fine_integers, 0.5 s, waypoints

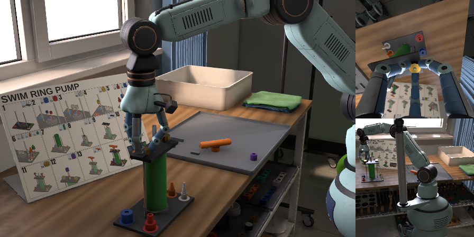R 469 346 197, 0 0 -100, 82 58 0, 20, tips 0 -18 146, 17 7 146, -15 10 146. Base. Camera 119 1156 565, 30 -90 -32, -95 -31 0
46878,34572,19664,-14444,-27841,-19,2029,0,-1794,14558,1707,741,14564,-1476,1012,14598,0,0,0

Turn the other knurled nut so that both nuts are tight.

46837,34621,19761,-19230,-24782,-20,533,0,-345,13811,-447,110,13414,280,-450,13397,14,-18,1
